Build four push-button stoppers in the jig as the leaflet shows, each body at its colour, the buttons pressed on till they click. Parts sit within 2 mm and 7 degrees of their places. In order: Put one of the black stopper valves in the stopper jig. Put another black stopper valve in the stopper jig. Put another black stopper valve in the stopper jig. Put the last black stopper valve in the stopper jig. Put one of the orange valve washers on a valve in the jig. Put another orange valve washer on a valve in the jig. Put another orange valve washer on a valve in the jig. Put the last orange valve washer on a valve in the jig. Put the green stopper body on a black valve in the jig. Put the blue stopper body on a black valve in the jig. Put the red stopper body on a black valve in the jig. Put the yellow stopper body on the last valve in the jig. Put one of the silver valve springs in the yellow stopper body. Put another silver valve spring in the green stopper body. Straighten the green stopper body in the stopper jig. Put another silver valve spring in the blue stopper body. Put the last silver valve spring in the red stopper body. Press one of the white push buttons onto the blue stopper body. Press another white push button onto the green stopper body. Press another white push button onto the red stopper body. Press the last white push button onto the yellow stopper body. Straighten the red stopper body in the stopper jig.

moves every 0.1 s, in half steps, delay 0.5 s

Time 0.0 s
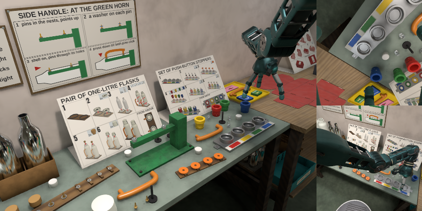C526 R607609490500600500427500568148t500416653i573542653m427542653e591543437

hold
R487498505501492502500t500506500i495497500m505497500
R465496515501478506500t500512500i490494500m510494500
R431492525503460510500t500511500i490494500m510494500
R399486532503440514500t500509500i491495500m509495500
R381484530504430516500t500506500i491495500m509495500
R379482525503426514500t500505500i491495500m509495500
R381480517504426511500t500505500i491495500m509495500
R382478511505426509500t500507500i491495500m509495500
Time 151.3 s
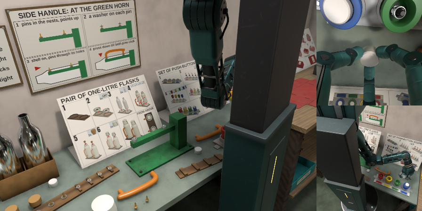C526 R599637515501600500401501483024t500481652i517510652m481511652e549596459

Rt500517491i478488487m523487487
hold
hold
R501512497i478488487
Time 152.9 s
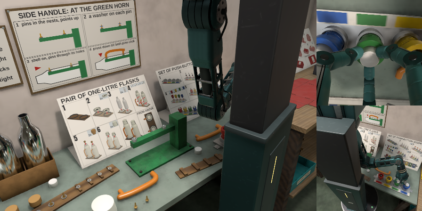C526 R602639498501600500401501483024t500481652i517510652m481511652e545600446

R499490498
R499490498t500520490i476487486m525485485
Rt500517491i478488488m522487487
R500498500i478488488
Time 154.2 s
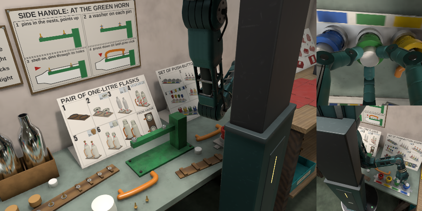C526 R602638498500600500401500483025t500481652i518510652m481511652e545600446

R500500500i496499498m504497498
Rt500503499i496499499
Rt500502499i497499499m503498499
Rt500501500i499500500m501499500
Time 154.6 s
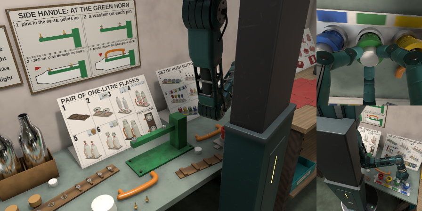C526 R602639498500600499401500483026t500480652i518511652m480512652e545600446

Rt500499500i501500500m499500500
Rt500499500
Rt500498500i502501500m498501500
Rt500498500i502501500m498501500
R500496500t500493500i505503500m495503500
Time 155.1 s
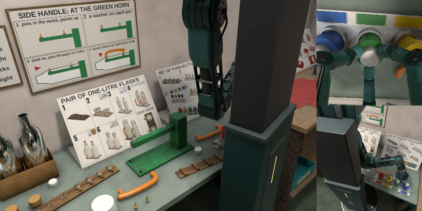C526 R602639498500600500401500483029t500479653i519511653m479512652e545600446

R500482500t500493500i505503500
R498470501m498501500
R487468505502498499500
R470474512503494498500
R447476521502488499500
R427478525500484500500
R409484526500480500500
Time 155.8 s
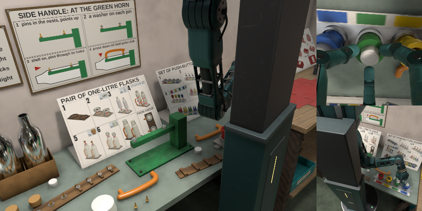C526 R602637498500600500401500483040t500472653i524514653m475515652e545600446

R402492525498478501500
R403498523499478503500
R403502520499478503500
R399504513497476504500
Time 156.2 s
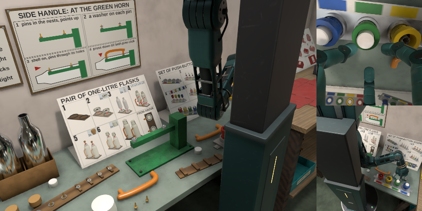C526 R595631501501600501402502478043t500470653i526515653m474515652e543601446

R397506508497474504500
R396504506499474503500
R395502502498474501500
R396500499497474502500
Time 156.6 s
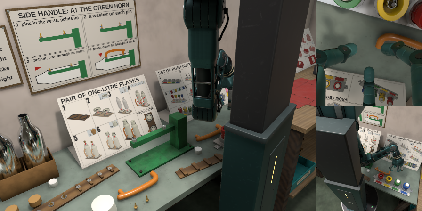C526 R574629506501600501407502463043t500470653i526515653m474515652e537601444

R396500494497472504500
R399500492499472503500
R402500489499472503500
R401498483499470503500
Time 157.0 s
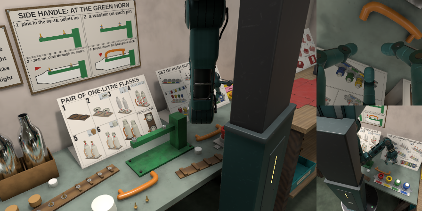C526 R549629508501600499417500444043t500470653i526515653m474515652e532602440

R401498475498470501500
R400498469498470501500
R401498464498468501500
R403498458499468503500
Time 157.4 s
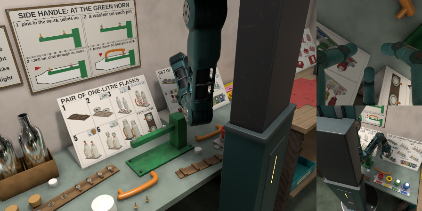C526 R529629507501600498429500430043t500470653i526515653m474515652e530602439

R407496456501468502500
R410496450501468502500
R413498443499470503500
R418498440498470501500
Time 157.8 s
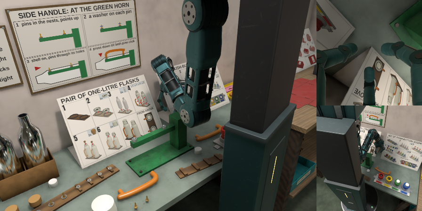C526 R505629501502600498449499414043t500470653i526515653m474515652e527602438

R423496436498470501500
R425496432499472503500
R427496427499472503500
R431496422498472501500
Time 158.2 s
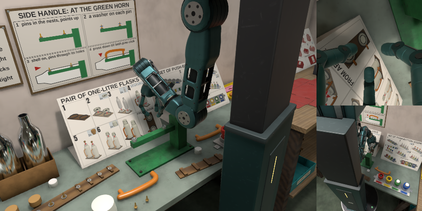C526 R487628492502600500469500405043t500470653i526515653m474515652e524602438

R434496420498472501500
R439494417497472504500
R445494411497474504500
R451496408498474501500
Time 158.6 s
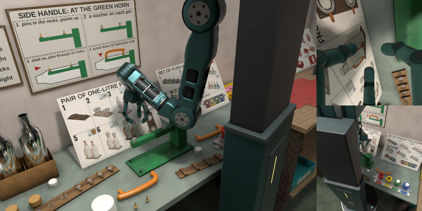C526 R470627477502600500491500400043t500470653i526515653m474515652e520601436

R454498406497474499500
R456502405499474498500
R457506407499474498500
R450514416500482500500
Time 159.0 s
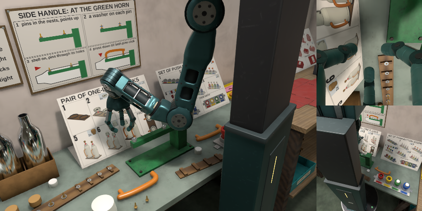C526 R455626460501600501512500401043t500470653i526515653m474515652e514601433

R440522426500494504500
R435530442495512516500
R433534458489528529500
R435532470485538534500
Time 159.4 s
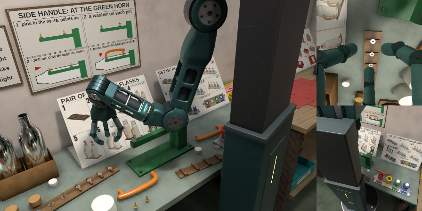C526 R444626436502600501534500406043t500470653i526515653m474515652e506598426

R441528481482538533500
R444526486480538534500
R445526492480540534500
R445526496479542532500
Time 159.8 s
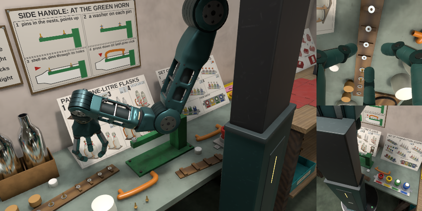C526 R431632421495600500533501406043t500470653i526515653m474515652e499595421

R445526501479540532500
R446530505481538531500
R448532506482534529500
R459526505486526524500
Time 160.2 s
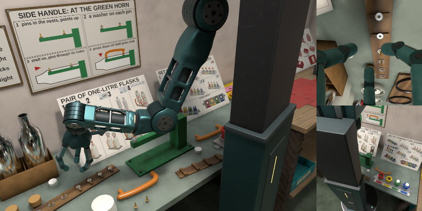C526 R418637417472596493508495400043t500470653i526515653m474515652e498595421

R471518505491516517500
R486510503495508507500
hold
hold
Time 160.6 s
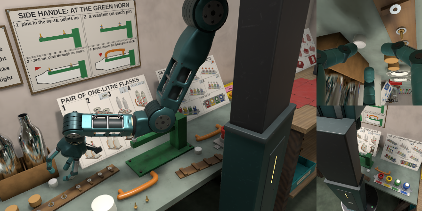C526 R404644417445583491479476405043t500470653i526515653m474515652e495593421

R499504503501506506500t500498500i502501500m498501500
R498510508500514512500
R494518510500516512500
R491520508499512510500
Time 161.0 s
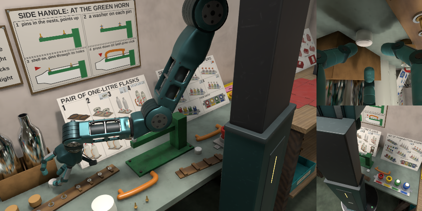C526 R398648417436577493472468410043t500470653i526515653m474515652e494593421

R487520505
R483518503
R484514500
R488512500
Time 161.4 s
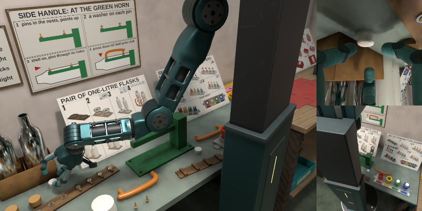C526 R398649418433574496468467411046t500469653i527516653m473515652e495593421

R493506499
R498502501
hold
hold
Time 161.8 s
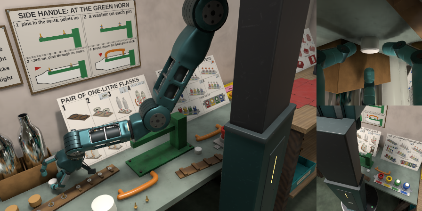C526 R394653420429571499465465413047t500468653i528516653m473516652e491591420

Rt500502501i498499501
Rt500503500
Ri497498500
Rt500503500i496498499
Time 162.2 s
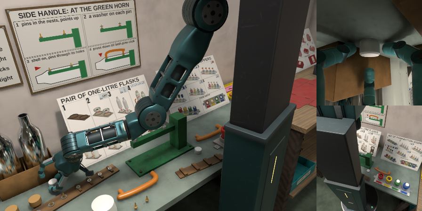C526 R393655420429571499465465413047t500468653i528516653m473516652e489590420

Rt500503500i496498499
Rt500503500i496498499
Rt500503500i497498499
Rt500503500i497498499
Ri496498499
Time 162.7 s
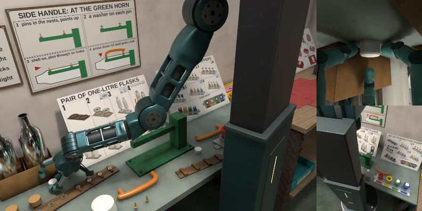C526 R393655420429571499465465413043t500471653i525514653m473516652e489590420

Rt500503500
hold
hold
R500496500
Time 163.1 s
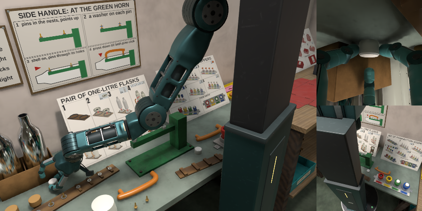C526 R393655420429571499465465413039t500474653i522513652m473516652e489590420

R502490499500502500500
R516486500499508498500
R531486501498514497500
R532490505498520497500
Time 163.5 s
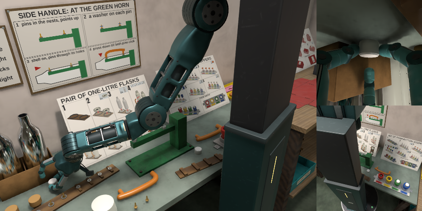C526 R393655420429571499465465413038t500475654i522513653m473516652e489590420

R527494508499526498500
R524498510501530497500
R519500510501530497500
R513502511501530497500
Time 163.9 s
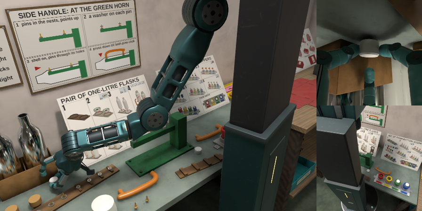C526 R396653420430571502461465415038t500475654i522513653m473516652e491591420

R511502512502528499500
R508500509500522500500
R507500508500516500500
R506500510500520500500
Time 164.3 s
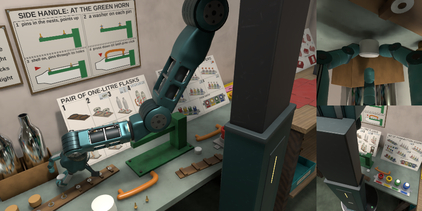C526 R402651422433573516444465425038t500475654i522513653m473516652e493592419

R507500512503524501500
R505500513503524501500
R501500513501522502500
R501502513501520502500
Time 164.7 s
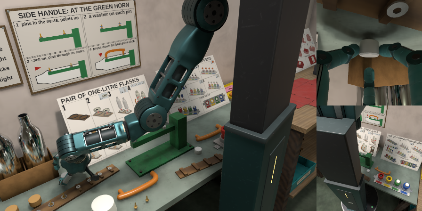C526 R404652424438573528431466436038t500475654i522513653m473516652e489590417

R500500512501518502500
R496500514501520502500
R494504515500520500500
R498508508
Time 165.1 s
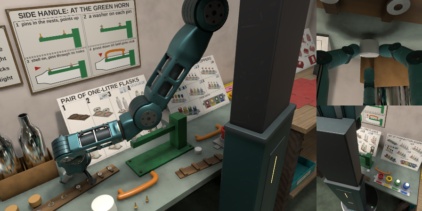C526 R405652427443572540421466449038t500475654i522513653m473516652e486587415

R499512503
R500512500500500500500
R500506500
hold
